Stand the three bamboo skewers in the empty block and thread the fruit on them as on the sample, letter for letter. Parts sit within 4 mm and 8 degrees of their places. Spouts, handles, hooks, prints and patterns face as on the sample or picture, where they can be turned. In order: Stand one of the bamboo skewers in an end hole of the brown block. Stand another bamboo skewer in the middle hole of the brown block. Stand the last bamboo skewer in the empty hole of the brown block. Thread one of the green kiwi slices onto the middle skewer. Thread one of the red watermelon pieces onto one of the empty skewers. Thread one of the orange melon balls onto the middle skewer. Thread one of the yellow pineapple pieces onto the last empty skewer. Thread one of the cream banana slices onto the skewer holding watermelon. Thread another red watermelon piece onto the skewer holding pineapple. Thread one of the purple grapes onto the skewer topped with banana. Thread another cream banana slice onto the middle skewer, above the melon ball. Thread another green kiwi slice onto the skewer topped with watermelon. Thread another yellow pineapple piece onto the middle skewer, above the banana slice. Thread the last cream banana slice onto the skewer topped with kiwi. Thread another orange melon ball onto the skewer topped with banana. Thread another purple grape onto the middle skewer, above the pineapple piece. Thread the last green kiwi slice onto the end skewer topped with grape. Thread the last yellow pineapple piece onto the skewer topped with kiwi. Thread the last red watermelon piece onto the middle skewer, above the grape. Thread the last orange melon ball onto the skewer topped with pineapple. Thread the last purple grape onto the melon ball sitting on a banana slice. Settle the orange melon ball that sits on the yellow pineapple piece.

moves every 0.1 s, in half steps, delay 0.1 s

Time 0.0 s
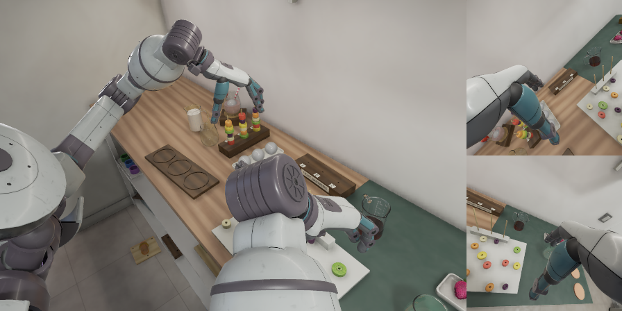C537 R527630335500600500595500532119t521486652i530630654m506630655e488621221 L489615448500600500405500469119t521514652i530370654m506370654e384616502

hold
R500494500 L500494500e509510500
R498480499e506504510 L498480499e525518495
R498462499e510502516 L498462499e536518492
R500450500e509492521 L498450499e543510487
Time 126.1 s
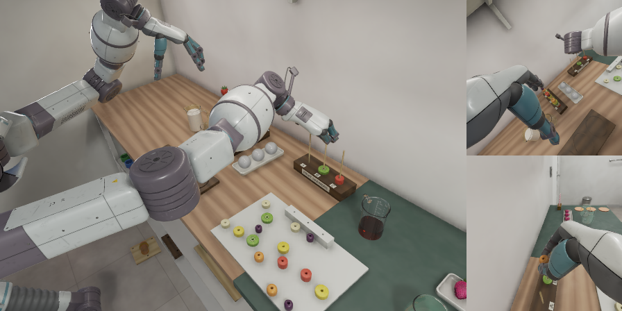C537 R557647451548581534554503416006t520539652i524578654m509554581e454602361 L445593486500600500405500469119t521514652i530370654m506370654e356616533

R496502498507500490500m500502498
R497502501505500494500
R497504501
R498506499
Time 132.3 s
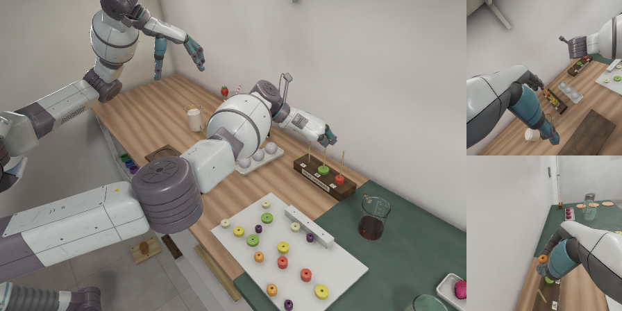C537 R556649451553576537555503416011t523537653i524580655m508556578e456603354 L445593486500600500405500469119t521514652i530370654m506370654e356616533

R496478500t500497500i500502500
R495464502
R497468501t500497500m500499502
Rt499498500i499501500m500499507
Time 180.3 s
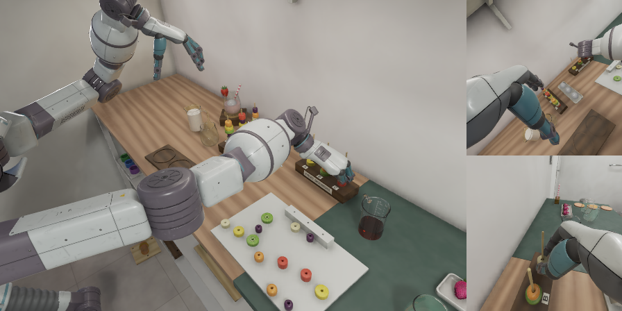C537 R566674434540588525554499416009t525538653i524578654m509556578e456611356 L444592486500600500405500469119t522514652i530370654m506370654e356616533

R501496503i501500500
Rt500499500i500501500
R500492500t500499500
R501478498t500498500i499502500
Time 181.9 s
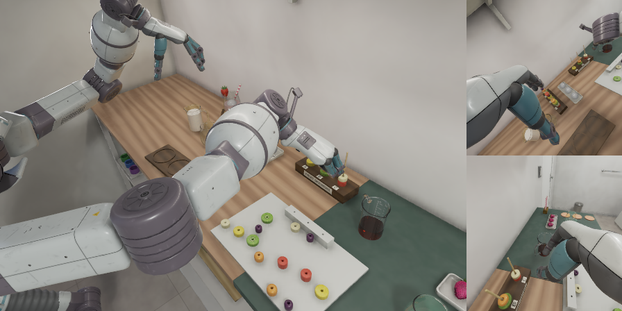C537 R549651415540588524553499415019t521531653i523586654m508554592e459593324 L445593485500600500405500469119t522514652i530370654m506370654e356616532

R425542420499502502500e494502404
R425540420e490506407
R425544420500502504500e487512412
R426542421500502504500e485510413
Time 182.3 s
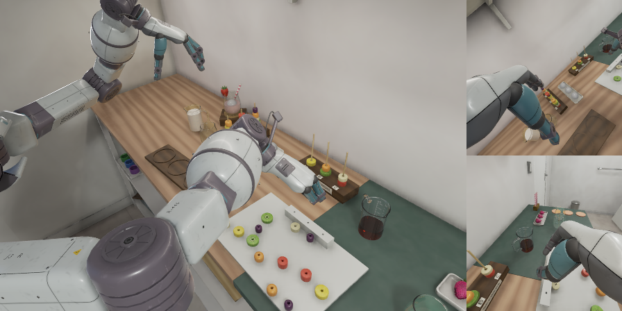C537 R531659397541588524552499415019t521531653i523586654m508554592e457595299 L445593486500600500405500469119t521514652i530370654m506370654e356616533

R426542421
R425542420499502502500
R425542420
R425542423499502502500
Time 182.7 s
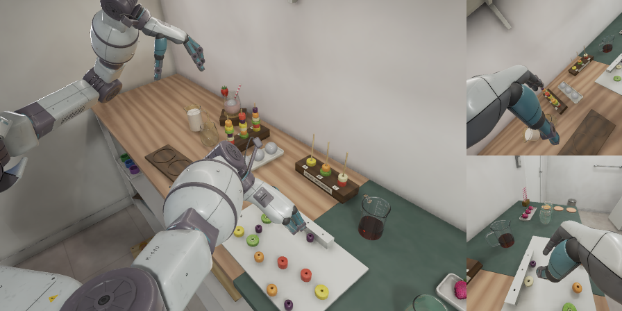C537 R518666383541588524551500414019t521531653i523586654m508554592e453597286 L445593486500600500405500469119t521514652i530370654m506370654e356616533

R430540427499502502500e473512431
R445532442
R462522460499502502500
R482514479
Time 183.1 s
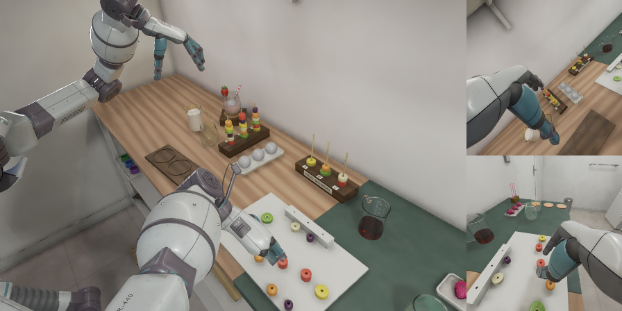C537 R504673369541588524551500414019t521531653i523586654m508554592e448599271 L445592485500600500405500469119t522514652i530370654m506370654e356616533

hold
hold
hold
R519510503
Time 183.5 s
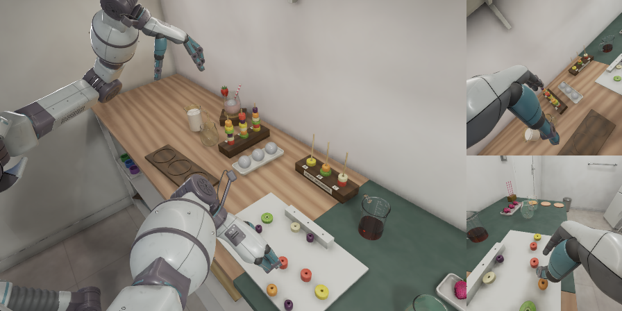C537 R502675366541588523550500413019t521531653i523586654m508554592e447600269 L445593486500600500405500469119t521514652i530370654m506370654e356616533

R537520508
R540532510
R531536510
R518538505
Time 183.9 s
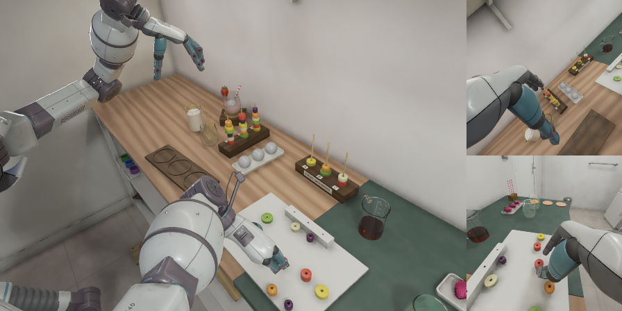C537 R508678367540589523550500413019t521531653i523586654m508554592e448602272 L445593486500600500405500469119t522514652i530370654m506370654e356616533

R506532501
R499520497
R498508499
hold
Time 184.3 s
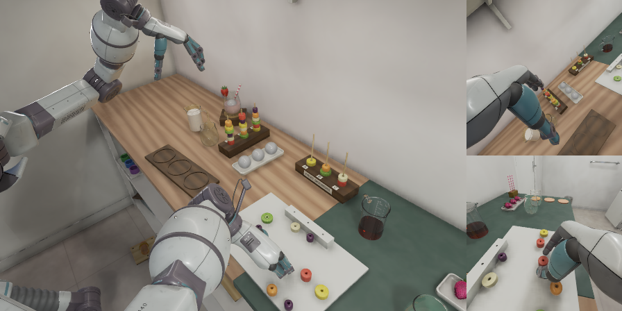C537 R510685368540589523550500413019t521531653i523586654m508554592e449605273 L445593486500600500405500469119t521514652i530370654m506370654e356616533

hold
Rt500503500
Rt500506500i500496501
hold
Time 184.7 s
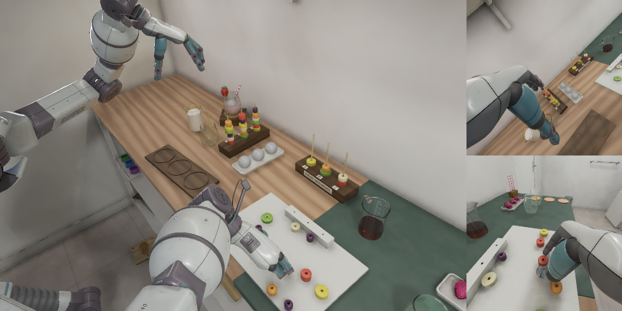C537 R510685368540589523550500413018t521532653i523586654m508554592e449605273 L445593486500600500405500469119t521514652i530370654m506370654e356616533

Rt500505500i500495500
Rt500505500i501494500
Rt500500499i500497500
Rt501509497i502488497m500500499
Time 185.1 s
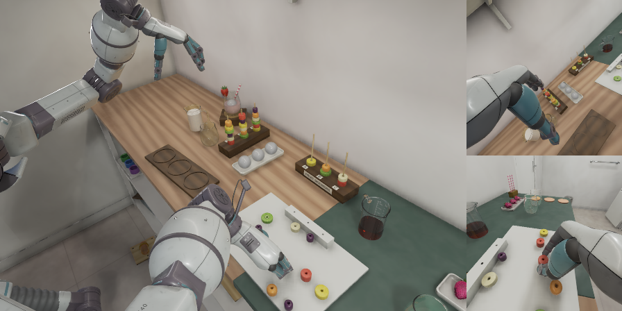C537 R510685368540589523550500413011t521537654i523582656m508554593e449605273 L445593486500600500405500469119t521514652i530370654m506370654e356616533

Rt502519494i503479493m500500496
Rt503527491i505473490
Ri504475491m500500496
Rt504527491m500500496
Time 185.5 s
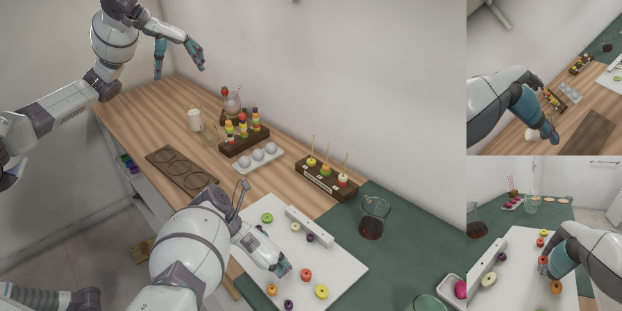C537 R510685368540589523550500413008t520538653i524578655m508554589e449605273 L445593486500600500405500469119t521514652i530370654m506370654e356616533

Rm500500496
R500496500m500500496
R503478504
R506456514m500500496
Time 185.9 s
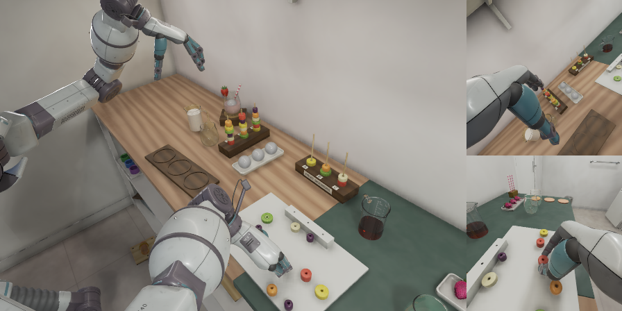C537 R510684368540589523550500413007t520538653i523578655m509554584e449605273 L445593486500600500405500469119t521514652i530370654m506370654e356616533

R518444543e514468534
R529442574t506526491m500500496
R537448596
R543452604500498500500m500501498
